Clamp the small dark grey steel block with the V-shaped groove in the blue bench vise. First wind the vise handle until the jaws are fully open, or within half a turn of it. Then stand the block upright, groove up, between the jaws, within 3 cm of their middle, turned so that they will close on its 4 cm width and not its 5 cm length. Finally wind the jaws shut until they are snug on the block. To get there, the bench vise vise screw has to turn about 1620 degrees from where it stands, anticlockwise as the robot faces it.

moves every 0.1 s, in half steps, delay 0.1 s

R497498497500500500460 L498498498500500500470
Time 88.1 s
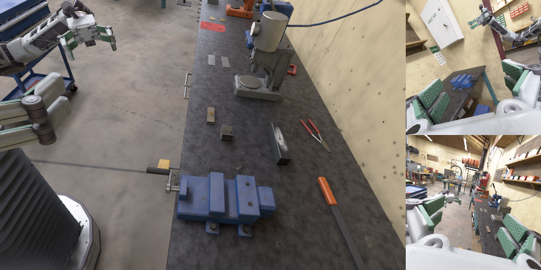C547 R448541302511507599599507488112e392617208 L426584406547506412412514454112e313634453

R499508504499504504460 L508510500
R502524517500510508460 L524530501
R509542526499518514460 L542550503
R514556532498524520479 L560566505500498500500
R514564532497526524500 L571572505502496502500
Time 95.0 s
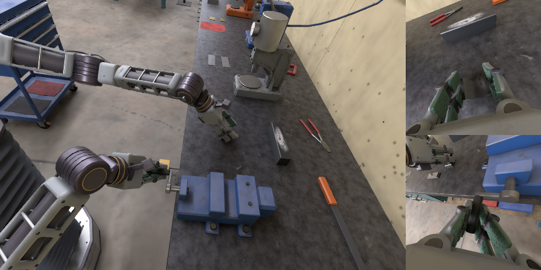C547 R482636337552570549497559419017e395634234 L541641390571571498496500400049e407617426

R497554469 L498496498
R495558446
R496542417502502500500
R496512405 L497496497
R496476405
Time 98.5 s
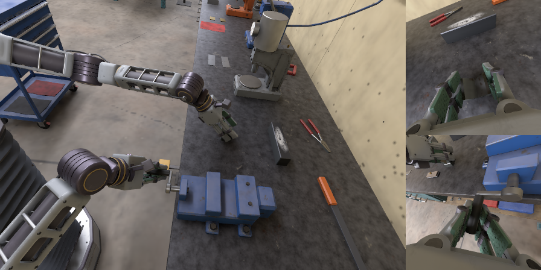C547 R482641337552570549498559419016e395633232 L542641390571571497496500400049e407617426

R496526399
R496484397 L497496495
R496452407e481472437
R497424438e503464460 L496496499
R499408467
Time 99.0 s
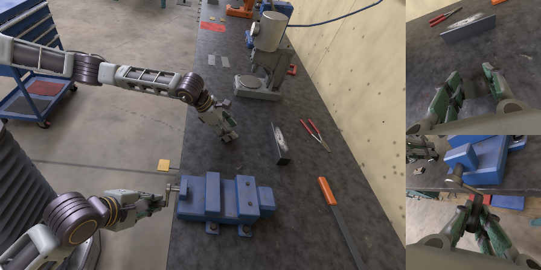C547 R481643314551570549498559419016e386631214 L542641390571571497496500400049e407617426

R502402502
R502404537
R501428570 L498496500
R500460592
R501502597 L498496500
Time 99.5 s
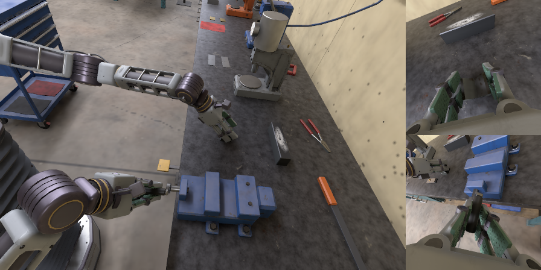C547 R482624320552571548496558419017e396625222 L541641389571571497496500400049e407617426

R499534588
R499562561
R497582534 L498496502
R495588493
R495588458
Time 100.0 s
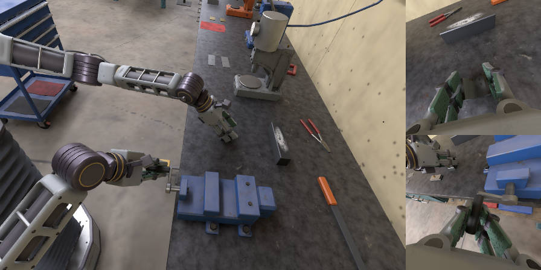C547 R482637338553569549498559419017e396631231 L541641390571571497496500400049e407617426

R495560421
R496532399 L497496495
R497488393 L497496493
R497456403 L497492493
R498426434 L497470495
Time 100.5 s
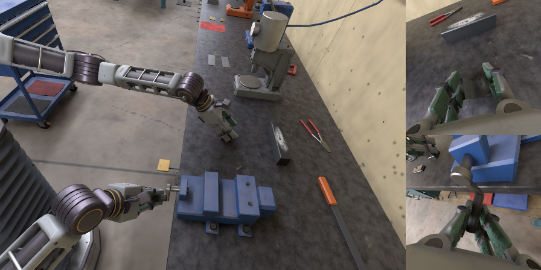C547 R481647318551570549498559419017e386631215 L542641390571571497496500400049e407617426

R500410463 L496444489
R500404498 L494422462
R502402529 L489418430
R502426564 L488424413
R501454588 L489436410
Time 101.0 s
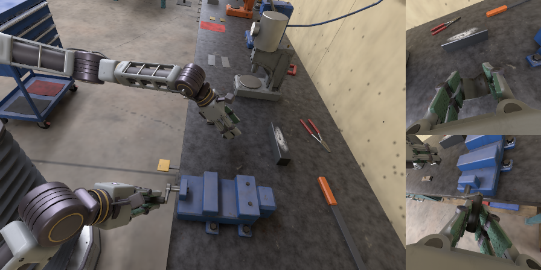C547 R481629313552571548496558419017e391626215 L541628381570571497496500400049e410613423

R501498598 L490456408
R501528597 L489472401498498500500e527476453
R500562567 L488482397e525474452
R498582538 L487484389e525466450
R497584497 L486486388e524464446
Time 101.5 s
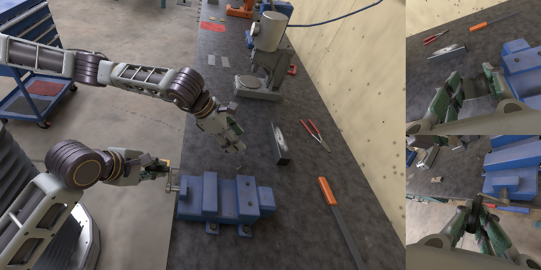C547 R482632336553570548497558419017e398629230 L538618353570571498497500400049e418605409

R496582464 L484486394e523462444
R495560438 L486486405e519468443
R495534421e466502441 L488488415e516470446
R497508430 L488490432e512472455
R496494442 L489488446e508476463
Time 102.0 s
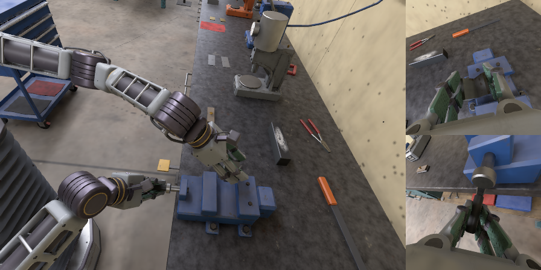C547 R482649326551570549498558419017e390632220 L535617328570571498497500400049e423597396

R497490469 L492490472
L495494495
hold
L497496503
hold
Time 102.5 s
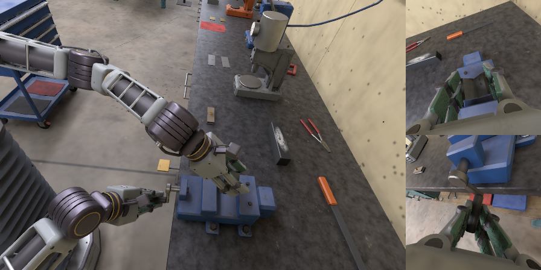C547 R482648321552570549497559419016e388631218 L534616322570571497497500400049e423595394

L496494499
R499494496
L495492503
hold
hold
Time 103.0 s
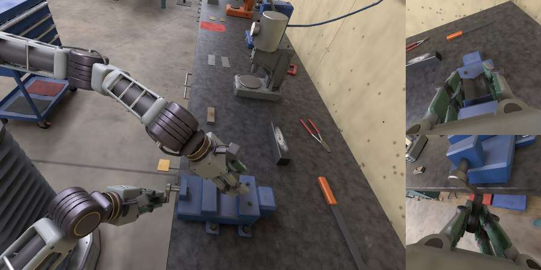C547 R482648321552570549497559419016e388631218 L534616322570571497497500400049e423595394

hold
L497518497
L495540493500498502500
L497552495
L496546499
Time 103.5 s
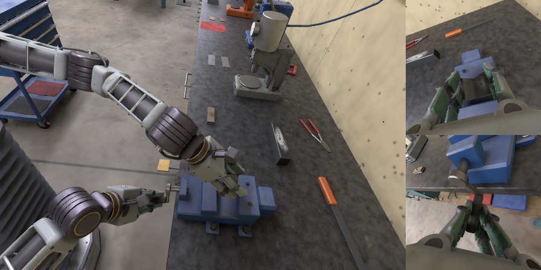C547 R482648321552570549497559419016e388631218 L534622321570572498497499400049e423598393

L496536501
L496524501
L496508501
hold
hold
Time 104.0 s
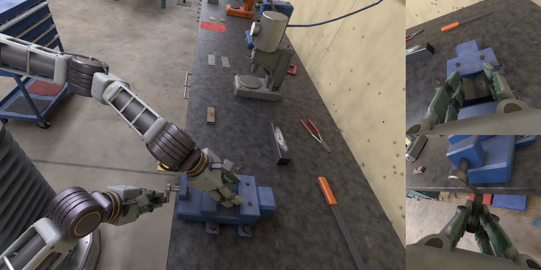C547 R482648321552570549497559419016e388631218 L534629321570571498497500400049e422601394

L498502502500500500520
L498498500e503490497
hold
L496488501
L492476500e502484500
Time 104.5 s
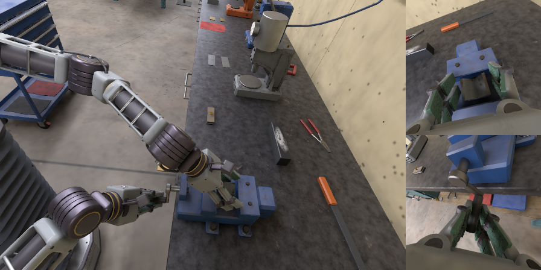C547 R482648321552570549497559419016e389631218 L534629321571571498497500400069e422599394

R498494500 L489454502e505474503
R499496516 L484430509e506468511
R498496536 L479422520e502474521
R499484559 L480430547e497482540
R500464574 L480450573
